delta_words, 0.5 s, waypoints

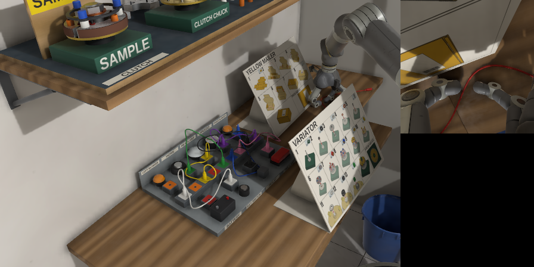R 478 875 1501, -2 99 11, 88 -4 47, 21, tips 0 -23 157, 30 125 157, 0 21 160, -30 124 157. Base. Camera 1739, -5 55 83, 100 8 0

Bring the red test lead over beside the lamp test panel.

R down 3 tipaway 0 close 10t500504501i500500500m500494500r500500500 B500500500
